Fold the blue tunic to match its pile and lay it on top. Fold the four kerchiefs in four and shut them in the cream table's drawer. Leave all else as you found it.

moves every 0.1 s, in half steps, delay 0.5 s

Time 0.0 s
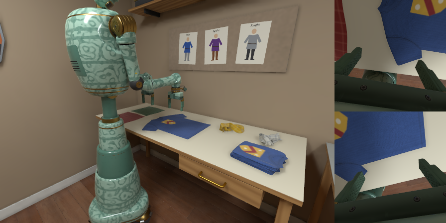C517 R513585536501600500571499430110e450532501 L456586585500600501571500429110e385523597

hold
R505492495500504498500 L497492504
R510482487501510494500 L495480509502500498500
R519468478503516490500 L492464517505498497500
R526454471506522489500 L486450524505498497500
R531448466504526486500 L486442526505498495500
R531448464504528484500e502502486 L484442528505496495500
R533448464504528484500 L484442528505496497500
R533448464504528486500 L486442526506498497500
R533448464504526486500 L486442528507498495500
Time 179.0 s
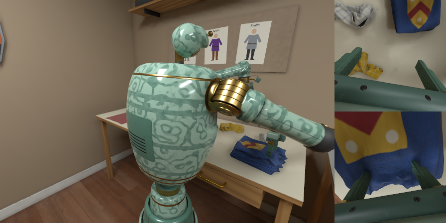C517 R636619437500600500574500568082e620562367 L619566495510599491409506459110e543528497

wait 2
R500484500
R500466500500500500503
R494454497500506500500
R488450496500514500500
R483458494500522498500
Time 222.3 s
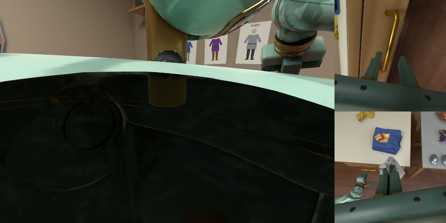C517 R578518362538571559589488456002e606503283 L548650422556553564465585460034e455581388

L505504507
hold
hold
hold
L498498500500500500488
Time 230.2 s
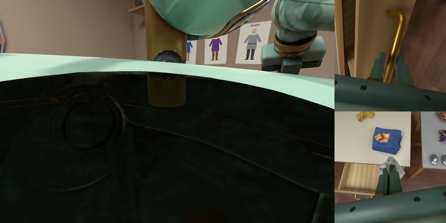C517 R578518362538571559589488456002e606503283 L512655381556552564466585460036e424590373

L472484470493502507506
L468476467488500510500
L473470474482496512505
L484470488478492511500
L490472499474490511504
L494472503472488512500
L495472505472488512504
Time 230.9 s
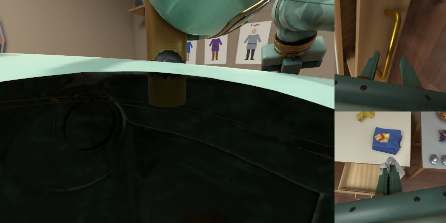C517 R578518362538571559589488456002e606503283 L507651376554558561462581456042e420588373

L495472503472488510500e505480525
L494474503472490512504
L495472503472490512500
L495470503474488511506
L497468508477482509500
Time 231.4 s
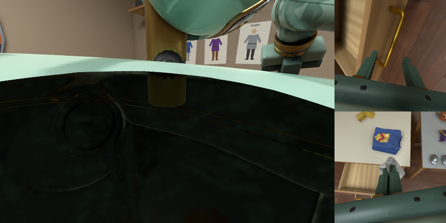C517 R578518362538571559589488456002e606503283 L504643375541577549459563434055e417583377

L500464514479478507506
L503460519481476505500
L505458519481474505506
L505458519481472505500
L505458521483472506506
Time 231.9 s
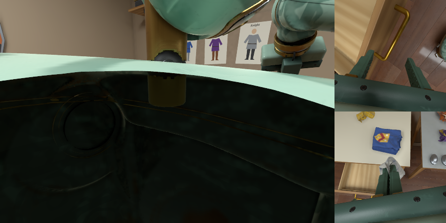C517 R578518362538571559589488456002e606503283 L502636376529590533461543418065e418579382

L505458521483474506500
L505458519483474504507
L505456519483472504500
L505454519483472504504
L505450519485472504500
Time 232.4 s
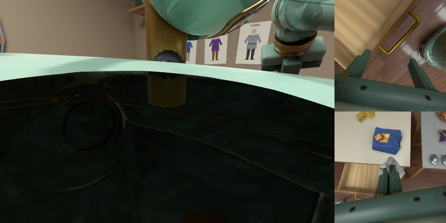C517 R578518362538571559589488456002e606503283 L503625381518596522481525405083e423575387

L506444517489470505505
L506440515491470505500
L506440513493470505504
L506438513493470505500
L506438513492470503505
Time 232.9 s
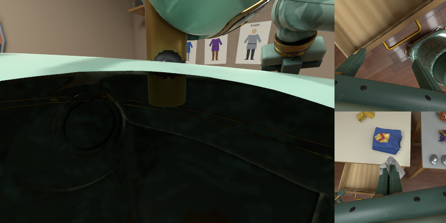C517 R578518362538571559589488456002e606503283 L505612388509599509509508401094e429567395

L506438515492468503500
L506440513494470503500
L507450511494476503500
L505464507495484503500
L501482504498492502500
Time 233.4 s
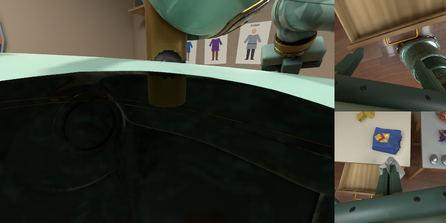C517 R578518362539571559589488456002e606503283 L507597391504600505534503406108e434557401

hold
hold
hold
hold
hold
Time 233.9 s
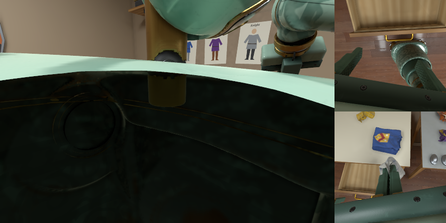C517 R578518362538571559589488456002e606503283 L508584395501600500554499416108e438546405

L501500496
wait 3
B500501500
B500505500
B501511500
B502517500
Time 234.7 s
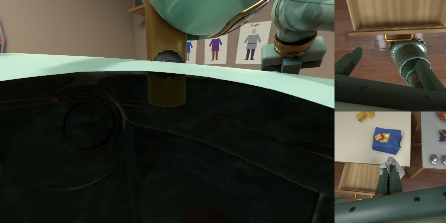C517 R578518362538571559589488456002e606503283 L508584394501600499555499416108e438545405

B503523500
L498500502 B503528500
B503533500
B504539500
B505543500
B505547500
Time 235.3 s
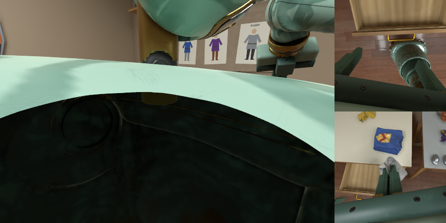C517 R574518366538571559589488456002e601503288 L504584398501600499555499416108e433545410

B505550500
B506554499
B506556500
B506558500
B506560500
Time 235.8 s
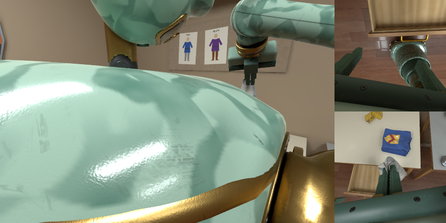C517 R560518382538571559589488457002e586503305 L490584414501600499555499416108e418545426

B507562500
B507562500
B507563500
B507562499
B506560500
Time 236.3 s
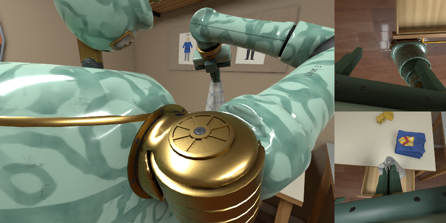C517 R541518402538571559589488456002e570503323 L472584434501600499555499416108e401545444

L500498498 B506559500
B506557500
B506554500
B505551500
B505548499
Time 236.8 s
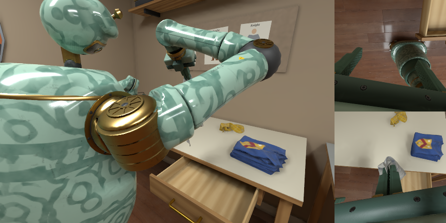C517 R515518430539571559589488456002e542503353 L446584462501600499554499416108e373545475

B505543500
B504539500
B503534500
B503529500
B503524500
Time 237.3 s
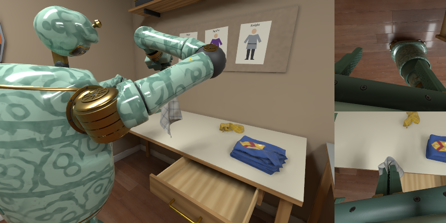C517 R495518452539571559589488456002e522503374 L425584484501600499554499416108e353545497

B502518500
B501512500
B501506500
hold
B502501500
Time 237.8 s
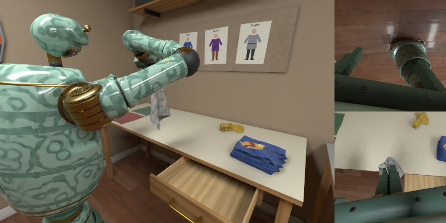C517 R482518466539571559589488456002e509503388 L412584498501600499554499416108e341545510

B503502500
B505503500
B507504500
B509504500
B510505500
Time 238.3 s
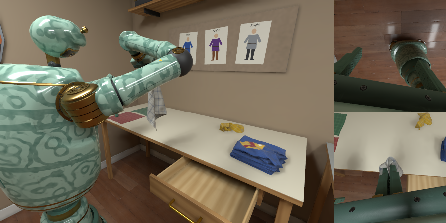C517 R479518469539571559589488456002e507503390 L409584502501600499554499416108e339545513

B512506500
B514507500
B515508500
B516509500
B518510500
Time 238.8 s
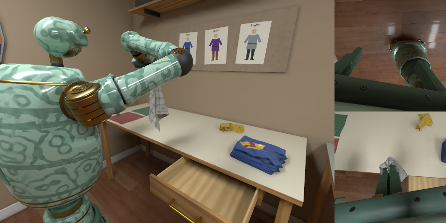C517 R480518473539571559589488456002e508503395 L410584506501600499554499416108e340545517

B520510500
B521511500
B522511501
B523512501
B524512500
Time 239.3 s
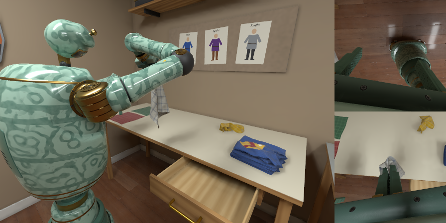C517 R482518481539571559589488456002e510503402 L412584514501600499554499416108e342545524

B525513500
B525513500
B526514500
B527514500
B527514500
